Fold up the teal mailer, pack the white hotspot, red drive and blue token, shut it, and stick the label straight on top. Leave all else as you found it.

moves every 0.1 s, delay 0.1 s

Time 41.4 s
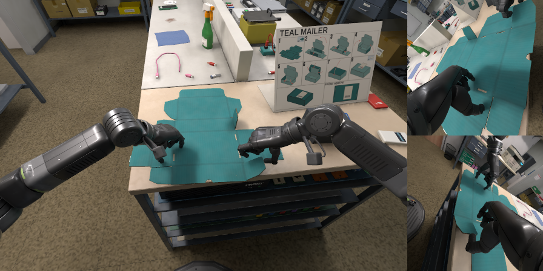C549 R540627335493600502403493525028t517518606i516577608m506543574r490540566l478539560e617592274 L474632345500600500434500425044t512493624i515410625m506456575r490459566l479461560e394595282 E500548

R514510501501500505500t498501499
R514517501501501506500 Li500499500
R506520500501501505500t500498501
R493515499501500503500t500497501
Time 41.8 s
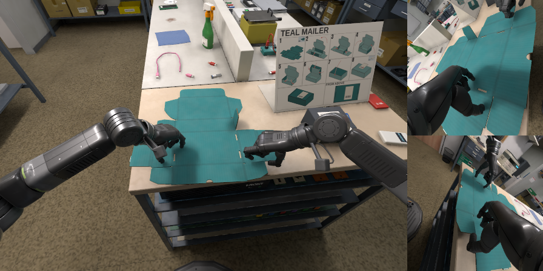C550 R544633335486599503404485525026t515519606i516577608m506543574r490540566l478539560e619594268 L474632345500600500434500425045t512493624i516410624m506456575r490459566l479461560e395595282 E500548

R484504499 Li499499500
R480491499500500498500
R480481499499500496500t501500500
R479477500499502495500e494493519 Li499499500
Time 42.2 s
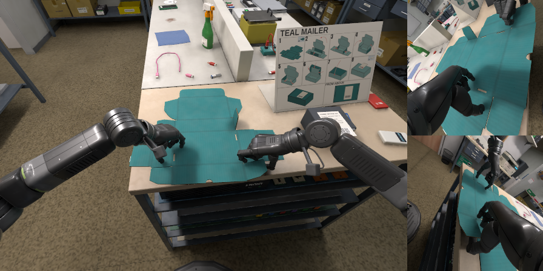C550 R538632335487599503404487525029t516516607i516577608m506543574r490540566l478539560e617595271 L474632345500600500434500425045t512493624i515410625m506456575r490459566l479461560e395595282 E500548

R477480500499503496500 Lt501499501i499500500
R475484500499506497500
R475487501499509498500
R483492501
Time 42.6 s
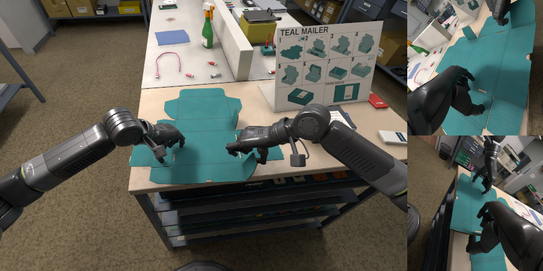C550 R529625335492600503406492533029t516516607i516577608m506543574r490540566l478539560e613593278 L474632345500600500434500425045t512493624i514410624m506456575r490459566l479461560e395595282 E500548

Lt501500500
hold
Li500501500
Lt501501500i501501500
R495500501500503500500
